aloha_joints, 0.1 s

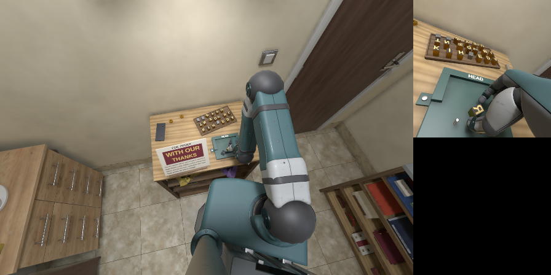R joints -20 69 129 -56 24, 409 153 39, -3 25 -97, 100 1 -2, 19, tips 15 23 124, 15 71 126, 6 44 74. Torso joints 879. Base. Head 14 63. Camera 1 188 950, 44 11 -89, 24 -97 0
[-0.342, 1.207, 2.251, -0.982, 0.414, 0.20, 0.015, 0.023, 0.124, 0.015, 0.071, 0.126, 0.006, 0.044, 0.074, 0.879, 0.000, 0.000, 0.000, 0.245, 1.104]

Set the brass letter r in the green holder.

[-0.323, 1.298, 2.254, -1.171, 0.692, 0.20, 0.015, 0.023, 0.124, 0.015, 0.071, 0.126, 0.006, 0.044, 0.074, 0.879, 0.000, 0.000, 0.000, 0.243, 1.103]
